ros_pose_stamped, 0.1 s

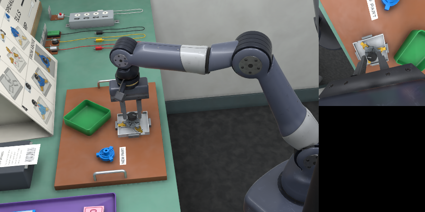R 478 347 68, 0 0 -100, 54 84 0, 34. Base. Camera -373 848 934, 62 -44 -65, -61 -79 -5
pose: {position: {x: 0.4779, y: 0.3469, z: 0.0678}, orientation: {x: 0.279, y: 0.960, z: -0.001, w: 0.002}}
gripper: {position: 0.0336}
base: {forward: 0.0000, left: 0.0000, turn_left: 0.000}

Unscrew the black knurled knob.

pose: {position: {x: 0.4786, y: 0.3478, z: 0.0669}, orientation: {x: 0.521, y: 0.853, z: -0.003, w: 0.002}}
base: {forward: 0.0001, left: 0.0001, turn_left: 0.000}
